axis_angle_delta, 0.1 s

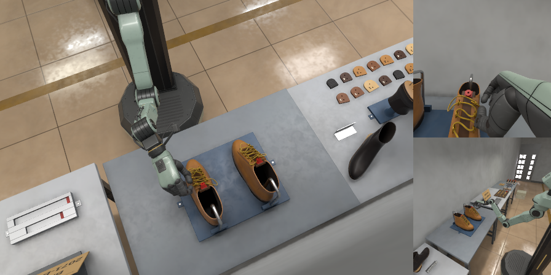R 808 91 168, 40 51 -76, 92 -16 37, 1, tips 22 42 129, 24 71 131, 8 52 89, -13 48 80. Camera 1082 100 1236, -38 8 -92, 23 97 -2

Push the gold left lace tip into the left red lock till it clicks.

position: 0.2 0.3 -0.4; rotation: 0.55 0.83 -0.08 2.3; gripper: 0.1; thumb: 0.0 0.0 0.0; index: 0.0 0.0 -0.1; middle: 0.0 0.0 0.0; ring: 0.0 0.0 -0.1
